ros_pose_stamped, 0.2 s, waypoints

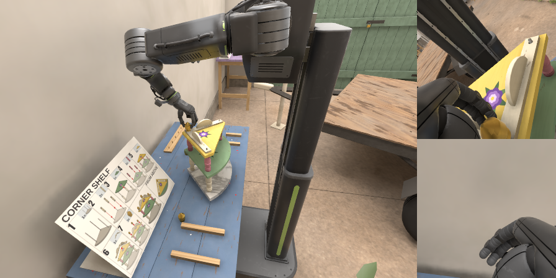R 422 -381 471, 14 52 -85, 96 -26 0, 30, tips 13 18 104, 17 61 105, 3 60 105, -10 61 102, -24 62 92. L 361 2 286, 0 0 -100, 100 6 0, 21, tips 12 -22 104, 20 -56 106, 5 -55 105, -9 -34 53, -18 -33 48. Base. Camera 87 742 729, 20 -81 -55, -98 -21 -4
right_pose: {position: {x: 0.4216, y: -0.3806, z: 0.4708}, orientation: {x: -0.763, y: -0.583, z: -0.221, w: 0.169}}
right_gripper: {position: 0.0304}
right_thumb: {thumb_x: 0.0129, thumb_y: 0.0177, thumb_z: 0.1044}
right_index: {index_x: 0.0171, index_y: 0.0609, index_z: 0.1053}
right_middle: {middle_x: 0.0033, middle_y: 0.0604, middle_z: 0.1051}
right_ring: {ring_x: -0.0101, ring_y: 0.0609, ring_z: 0.1023}
right_little: {little_x: -0.0236, little_y: 0.0623, little_z: 0.0920}
left_pose: {position: {x: 0.3607, y: 0.0020, z: 0.2864}, orientation: {x: -0.685, y: -0.729, z: -0.002, w: 0.000}}
left_gripper: {position: 0.0211}
left_thumb: {thumb_x: 0.0116, thumb_y: -0.0219, thumb_z: 0.1044}
left_index: {index_x: 0.0200, index_y: -0.0562, index_z: 0.1057}
left_middle: {middle_x: 0.0052, middle_y: -0.0549, middle_z: 0.1053}
left_ring: {ring_x: -0.0087, ring_y: -0.0339, ring_z: 0.0531}
left_little: {little_x: -0.0180, little_y: -0.0327, little_z: 0.0481}
base: {forward: 0.0000, left: 0.0000, turn_left: 0.000}

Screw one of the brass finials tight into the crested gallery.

right_pose: {position: {x: 0.4209, y: -0.3806, z: 0.4710}, orientation: {x: -0.764, y: -0.583, z: -0.220, w: 0.168}}
right_gripper: {position: 0.0308}
right_index: {index_x: 0.0171, index_y: 0.0613, index_z: 0.1051}
right_middle: {middle_x: 0.0033, middle_y: 0.0599, middle_z: 0.1051}
right_ring: {ring_x: -0.0100, ring_y: 0.0602, ring_z: 0.1022}
right_little: {little_x: -0.0236, little_y: 0.0625, little_z: 0.0920}
left_pose: {position: {x: 0.3597, y: 0.0024, z: 0.2858}, orientation: {x: -0.754, y: -0.656, z: -0.003, w: -0.001}}
left_gripper: {position: 0.0065}
left_thumb: {thumb_x: 0.0128, thumb_y: -0.0314, thumb_z: 0.1023}
left_index: {index_x: 0.0193, index_y: -0.0512, index_z: 0.1046}
left_middle: {middle_x: 0.0052, middle_y: -0.0509, middle_z: 0.1042}
left_ring: {ring_x: -0.0087, ring_y: -0.0340, ring_z: 0.0515}
left_little: {little_x: -0.0169, little_y: -0.0328, little_z: 0.0466}
base: {forward: 0.0001, left: 0.0001, turn_left: 0.000}
